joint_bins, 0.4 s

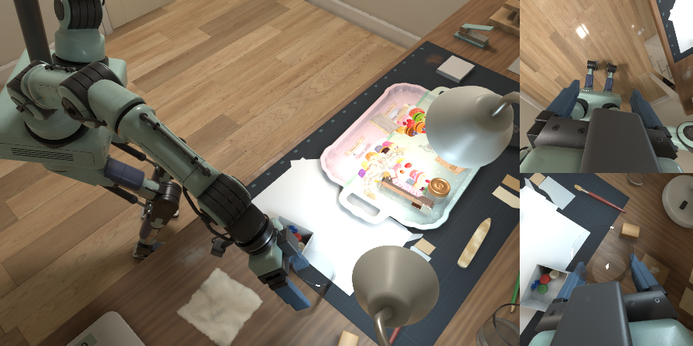R joints 32 35 -9 50 12 38 -49, 486 -613 85, 56 -25 -79, -8 -97 25, 78. L joints -50 27 1 45 -24 114 40, 297 -18 366, 0 0 -100, 0 -100 0, 94. Torso joints 193. Camera 411 -936 798, 1 63 -78, 100 -2 0

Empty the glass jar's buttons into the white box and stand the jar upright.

174 133 184 146 183 107 79 185 128 128 128 128 128 128 128 255 128
